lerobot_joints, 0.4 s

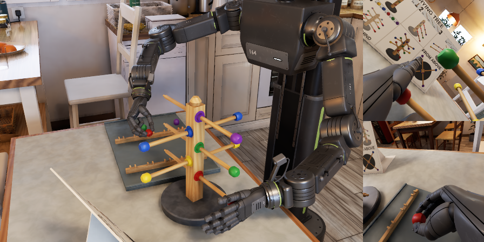R joints 70 38 -86 86 77 -36 74, 594 -49 94, -16 73 -67, 95 -7 -30, 14, tips 13 25 104, 21 51 105, 4 52 105, -8 34 48, -18 34 44. L joints 21 30 1 66 105 -38 14, 647 331 105, 47 -88 -6, -87 -47 13, 25, tips 47 -87 62, 23 -121 81, 3 -129 86, -15 -122 82, -33 -103 71. Torso joints 698. Base. Camera 1090 821 611, -53 -73 -44, -81 59 0
{"right_j1.pos": 69.9, "right_j2.pos": 37.9, "right_j3.pos": -86.2, "right_j4.pos": 86.0, "right_j5.pos": 76.7, "right_j6.pos": -35.8, "right_j7.pos": 73.7, "right_grip.pos": 17, "right_thumb_x.pos": 13.0, "right_thumb_y.pos": 24.9, "right_thumb_z.pos": 104.2, "right_index_x.pos": 20.7, "right_index_y.pos": 50.6, "right_index_z.pos": 105.0, "right_middle_x.pos": 4.3, "right_middle_y.pos": 51.7, "right_middle_z.pos": 105.3, "right_ring_x.pos": -8.1, "right_ring_y.pos": 34.0, "right_ring_z.pos": 48.1, "right_little_x.pos": -17.9, "right_little_y.pos": 33.5, "right_little_z.pos": 43.8, "left_j1.pos": 21.4, "left_j2.pos": 29.7, "left_j3.pos": 1.2, "left_j4.pos": 65.8, "left_j5.pos": 105.0, "left_j6.pos": -38.4, "left_j7.pos": 13.7, "left_grip.pos": 31, "left_thumb_x.pos": 47.0, "left_thumb_y.pos": -87.2, "left_thumb_z.pos": 62.5, "left_index_x.pos": 22.5, "left_index_y.pos": -121.0, "left_index_z.pos": 81.1, "left_middle_x.pos": 3.2, "left_middle_y.pos": -128.5, "left_middle_z.pos": 86.1, "left_ring_x.pos": -15.0, "left_ring_y.pos": -121.9, "left_ring_z.pos": 81.8, "left_little_x.pos": -33.3, "left_little_y.pos": -103.4, "left_little_z.pos": 71.2, "t1.pos": 698.1, "forward.pos": 0.0, "left.pos": 0.0, "turn_left.pos": 0.0}

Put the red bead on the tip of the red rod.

{"right_j1.pos": 62.5, "right_j2.pos": 28.1, "right_j3.pos": -79.0, "right_j4.pos": 74.8, "right_j5.pos": 90.1, "right_j6.pos": -26.1, "right_j7.pos": 67.9, "right_grip.pos": 0, "right_thumb_x.pos": 14.6, "right_thumb_y.pos": 43.4, "right_thumb_z.pos": 97.9, "right_index_x.pos": 18.0, "right_index_y.pos": 41.7, "right_index_z.pos": 102.3, "right_middle_x.pos": 4.4, "right_middle_y.pos": 41.7, "right_middle_z.pos": 101.1, "right_ring_x.pos": -8.2, "right_ring_y.pos": 33.2, "right_ring_z.pos": 48.7, "right_little_x.pos": -17.7, "right_little_y.pos": 33.6, "right_little_z.pos": 43.9, "left_j1.pos": 21.4, "left_j2.pos": 29.6, "left_j3.pos": 1.2, "left_j4.pos": 65.7, "left_j5.pos": 105.1, "left_j6.pos": -38.5, "left_j7.pos": 13.6, "left_grip.pos": 31, "left_thumb_x.pos": 46.7, "left_thumb_y.pos": -87.3, "left_thumb_z.pos": 62.5, "left_index_x.pos": 22.6, "left_index_y.pos": -120.9, "left_index_z.pos": 81.2, "left_middle_x.pos": 3.2, "left_middle_y.pos": -128.7, "left_middle_z.pos": 86.0, "left_ring_x.pos": -14.4, "left_ring_y.pos": -121.2, "left_ring_z.pos": 82.2, "left_little_x.pos": -33.3, "left_little_y.pos": -103.5, "left_little_z.pos": 71.1, "t1.pos": 698.7, "forward.pos": 0.0, "left.pos": 0.0, "turn_left.pos": 0.0}
